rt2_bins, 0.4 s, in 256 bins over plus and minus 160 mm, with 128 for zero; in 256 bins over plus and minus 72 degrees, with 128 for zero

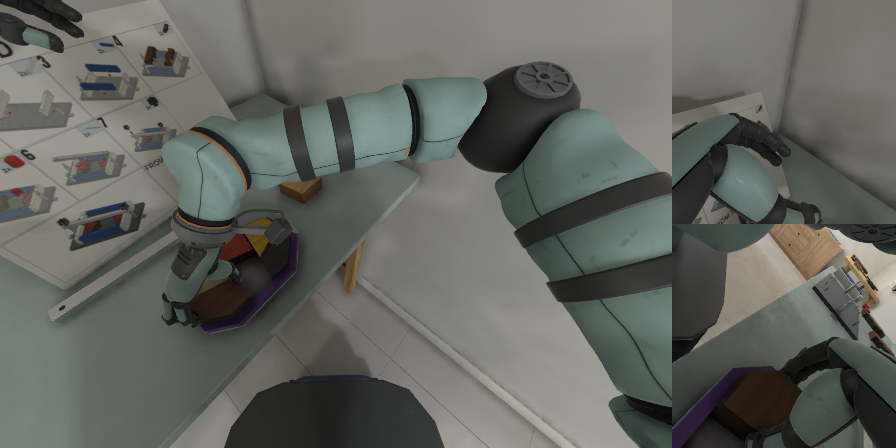R 310 168 35, 0 0 -100, -77 63 0, 55, tips 13 6 105, 17 73 106, 4 74 105. L 471 245 301, 28 -77 -57, -94 -34 0, 51, tips 13 -8 105, 17 -71 105, 3 -71 105. Base. Camera 207 0 368, 57 -2 -82, -2 -100 1

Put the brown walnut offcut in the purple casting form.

0 128 128 128 128 128 128 61 128 122 128 128 133 128 128 132 128 128 128 128 128 128 128 0 128 137 127 128 120 127 128 119 128 128 128 128
